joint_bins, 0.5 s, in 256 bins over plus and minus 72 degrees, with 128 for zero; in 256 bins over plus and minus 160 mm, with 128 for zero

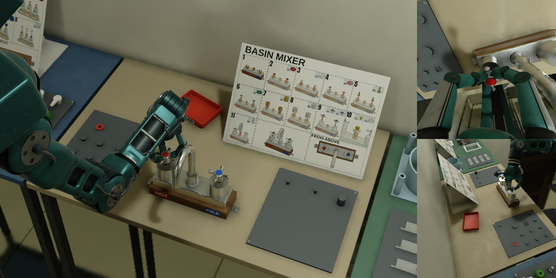R joints -1 22 79 32 -78 125, 546 64 134, 0 0 -100, -57 -82 0, 15, tips 0 -9 147, 17 10 151, -17 10 151. Torso joints 838. Base. Camera -327 -645 1383, 57 37 -73, 55 -84 0

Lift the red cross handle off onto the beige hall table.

128 129 132 128 124 130 1 128 127 129 128 129 128 128 128 127 128 128 128 128
